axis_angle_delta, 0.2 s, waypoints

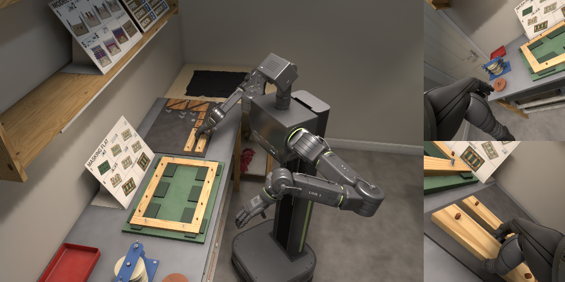R 212 -497 29, 0 1 -100, 77 -64 0, 38, tips 12 14 104, 19 64 105, 5 64 105, -8 35 48, -17 32 45. L 421 330 284, 0 0 -100, -96 26 0, 81, tips 13 10 103, 18 -89 104, 3 -90 105, -11 -90 102, -24 -88 86. Base. Camera 896 991 1243, -36 -72 -60, -88 47 -3

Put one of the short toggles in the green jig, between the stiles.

right position: 0.3 0.1 4.4; rotation: -0.03 0.08 1.00 0.6; gripper: 2.3; thumb: 0.3 3.4 -1.2; index: -0.1 -1.9 -0.4; middle: -0.1 -1.8 -0.6; ring: 0.0 0.0 -0.1; little: 0.1 0.0 0.0
left position: 0.0 0.0 0.0
base: 0.0 0.0 0.0
